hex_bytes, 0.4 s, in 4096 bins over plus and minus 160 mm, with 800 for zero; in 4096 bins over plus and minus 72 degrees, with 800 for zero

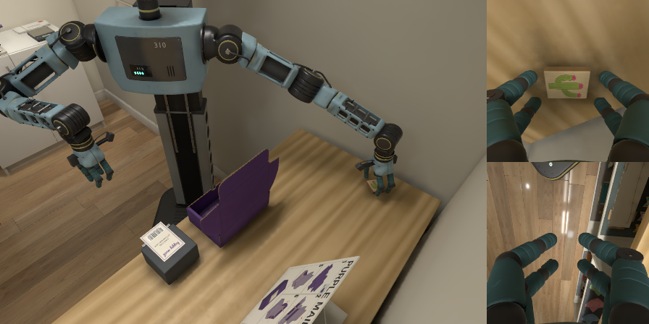R -449 704 643, 0 100 0, 80 0 -60, 23, tips 18 -20 131, 19 20 131, -19 20 131, -19 -20 131. L 480 835 735, 15 99 3, -17 0 98, 69, tips 19 43 131, 19 -43 131, -19 -42 131, -19 42 131. Base. Camera 865, 0 70 71, 100 0 0

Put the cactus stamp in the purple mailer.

8037FC7FE800800800CA28008008008008008008008008008008008008117FA84A8008008005F2800800800800800800800800800800800800800800800
